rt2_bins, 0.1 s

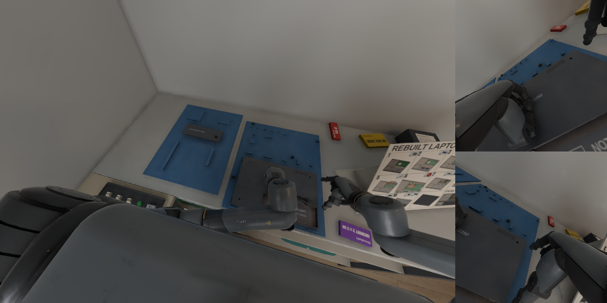R 402 -299 62, 3 12 -99, 99 -11 2, 69, tips 17 -13 122, 29 101 125, 6 44 75, -13 40 67. L 395 -104 29, 2 -2 -100, -100 -8 -2, 0, tips 18 -37 102, 25 -57 104, 6 -44 68, -13 -40 60. Base. Head 15 57. Camera 114 20 641, 53 15 -83, 27 -96 0

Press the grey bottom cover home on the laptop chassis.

0 128 128 128 128 128 128 71 128 128 128 128 128 128 128 128 128 128 128 128 128 128 128 128 128 128 233 128 129 129 129 127 128 128 127 129 128 128 130 128 128 128 128 128
